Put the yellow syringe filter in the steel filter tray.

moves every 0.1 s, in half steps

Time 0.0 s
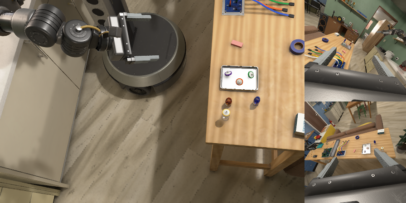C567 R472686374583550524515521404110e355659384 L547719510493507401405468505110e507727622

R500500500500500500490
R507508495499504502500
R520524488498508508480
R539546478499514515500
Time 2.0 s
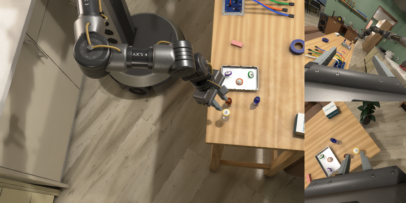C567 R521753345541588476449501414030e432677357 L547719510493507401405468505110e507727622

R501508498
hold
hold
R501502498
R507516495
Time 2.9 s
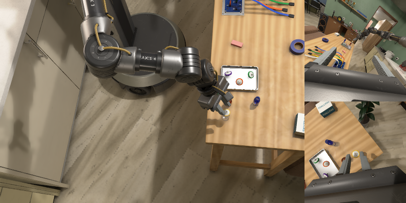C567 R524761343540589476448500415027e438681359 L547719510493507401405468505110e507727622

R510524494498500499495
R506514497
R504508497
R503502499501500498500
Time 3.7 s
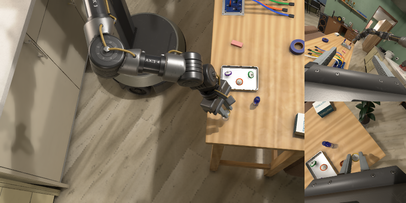C567 R526765342540588475448500415022e440683359 L547719510493507401405468505110e507727622

hold
hold
hold
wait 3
R500494500
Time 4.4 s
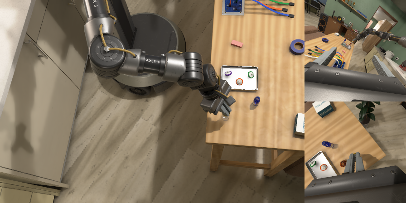C567 R526765342540588475448500415006e440683359 L547719510493507401405468505110e507727622

R500486500
R500476500
R501468503
R500464512
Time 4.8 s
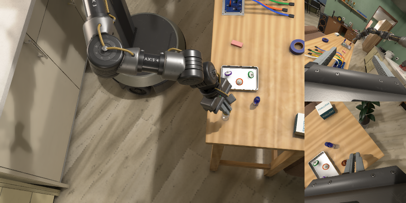C567 R526761342540588475448500415006e439681359 L547719510493507401405468505110e507727622

R503460527
R509464555501498503500
R512472577
R517488594
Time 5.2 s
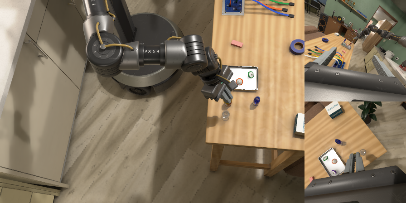C567 R528753352540588476448500414006e441679359 L547719510493507401405468505110e507727622

R516508595
R514530592502498501500
R512546582
R509556562501498503500
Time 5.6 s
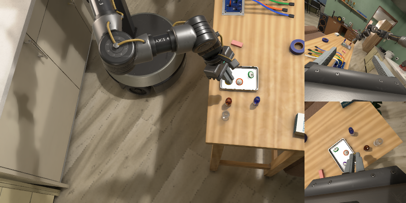C567 R531758370540589477449500414006e448684362 L547719510493507401405468505110e507727622

R507558542
R502548522500498500500
R500534509e503510504
R499516502
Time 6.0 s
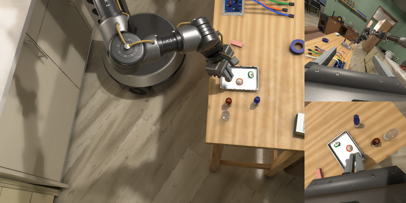C567 R532768376539589477450500414006e452688364 L547719510493507401405468505110e507727622

hold
hold
hold
R501516498
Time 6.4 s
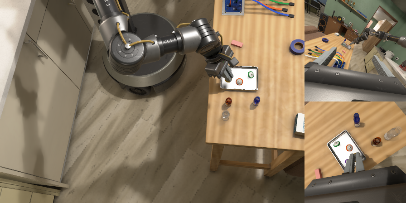C567 R532769376539589477450500413006e452688364 L547719510493507401405468505110e507727622

R504532497
R503536499
R502526501
R500516500
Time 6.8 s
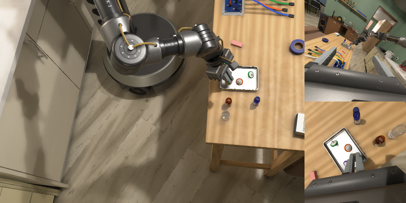C567 R532775376539589477450500413006e452691365 L547719510493507401405468505110e507727622

hold
R500500500
hold
hold
R500500500500500500516
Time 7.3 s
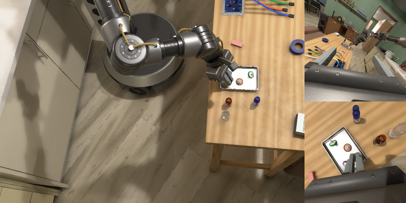C567 R532776376539589477450500413006e452692365 L547719510493507401405468505110e507727622

hold
hold
hold
R500496500
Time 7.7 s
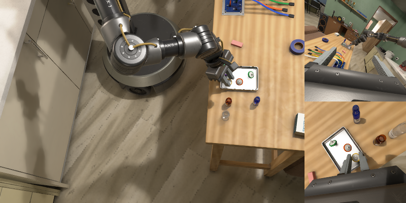C567 R532776376539589477450500413022e452692365 L547719510493507401405468505110e507727622

R500490500
R497476501
R494462503
R487444507500500500510
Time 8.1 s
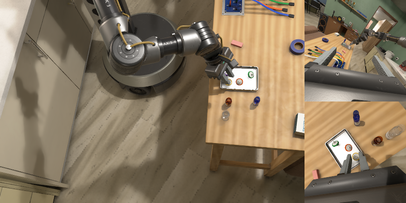C567 R531770376540589477450500413022e452690364 L547719510493507401405468505110e507727622

R480432512
R476426514500500500528
R475430516
R479446514501500503514
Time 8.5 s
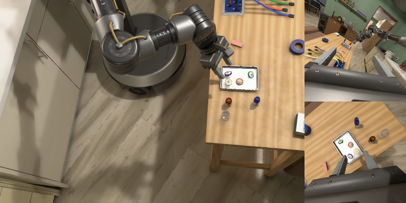C567 R527756379540589477450500413057e449684362 L547719510493507401405468505110e507727622

R485464507
R491480504
hold
R500500500500500500500
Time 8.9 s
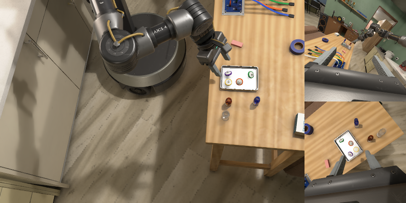C567 R525752380539589477450500413060e449681361 L547719510493507401405468505110e507727622

R500500500
hold
hold
hold
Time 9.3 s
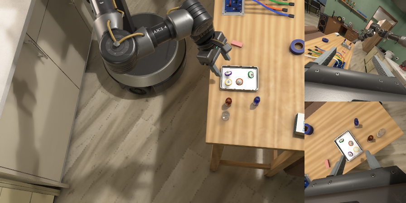C567 R525752380539589477450500413060e449681361 L547719510493507401405468505110e507727622

hold
hold
hold
hold
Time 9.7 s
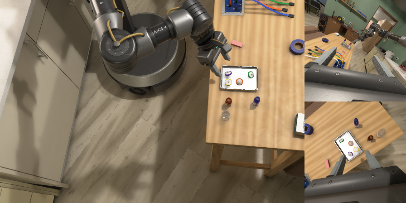C567 R525752380539589477450500413060e449681361 L547719510493507401405468505110e507727622

done
